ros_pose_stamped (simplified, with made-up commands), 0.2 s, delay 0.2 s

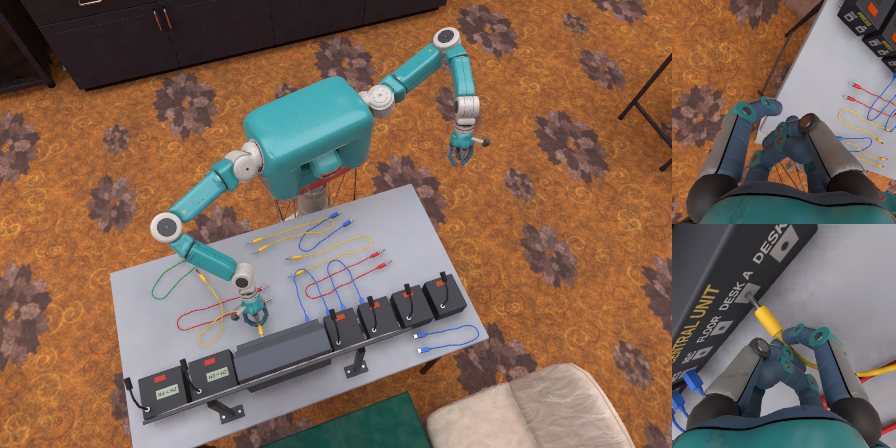R 441 -465 34, 52 -12 -84, -82 20 -54, 0, tips 0 17 96, 7 0 121, 0 -15 71, -8 0 121. L 361 415 293, 38 -17 -91, 82 -38 42, 0, tips 0 -16 96, 12 0 123, 0 15 72, -12 0 123. Base. Camera 960 -478 1659, -39 25 -88, 51 86 1
right_pose: {position: {x: 0.4409, y: -0.4650, z: 0.0340}, orientation: {x: -0.595, y: 0.754, z: -0.218, w: 0.175}}
right_gripper: {position: 0.0000}
right_thumb: {thumb_x: 0.0000, thumb_y: 0.0168, thumb_z: 0.0963}
right_index: {index_x: 0.0069, index_y: 0.0000, index_z: 0.1206}
right_middle: {middle_x: 0.0000, middle_y: -0.0154, middle_z: 0.0714}
right_ring: {ring_x: -0.0080, ring_y: 0.0000, ring_z: 0.1212}
left_pose: {position: {x: 0.3612, y: 0.4148, z: 0.2930}, orientation: {x: 0.823, y: 0.527, z: 0.117, w: 0.179}}
left_gripper: {position: 0.0000}
left_thumb: {thumb_x: 0.0000, thumb_y: -0.0165, thumb_z: 0.0965}
left_index: {index_x: 0.0117, index_y: 0.0000, index_z: 0.1231}
left_middle: {middle_x: 0.0000, middle_y: 0.0155, middle_z: 0.0720}
left_ring: {ring_x: -0.0117, ring_y: 0.0000, ring_z: 0.1231}
base: {forward: 0.0000, left: 0.0000, turn_left: 0.000}

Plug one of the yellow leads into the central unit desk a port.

right_pose: {position: {x: 0.4460, y: -0.4664, z: 0.0343}, orientation: {x: -0.594, y: 0.754, z: -0.218, w: 0.175}}
right_thumb: {thumb_x: 0.0000, thumb_y: 0.0234, thumb_z: 0.0854}
right_index: {index_x: -0.0013, index_y: 0.0000, index_z: 0.1157}
right_middle: {middle_x: 0.0000, middle_y: -0.0166, middle_z: 0.0777}
right_ring: {ring_x: 0.0013, ring_y: 0.0000, ring_z: 0.1155}
left_pose: {position: {x: 0.3609, y: 0.4147, z: 0.2928}, orientation: {x: 0.823, y: 0.527, z: 0.117, w: 0.179}}
left_thumb: {thumb_x: 0.0000, thumb_y: -0.0238, thumb_z: 0.0845}
left_index: {index_x: 0.0115, index_y: 0.0000, index_z: 0.1232}
left_middle: {middle_x: 0.0000, middle_y: 0.0167, middle_z: 0.0770}
left_ring: {ring_x: -0.0115, ring_y: 0.0000, ring_z: 0.1231}
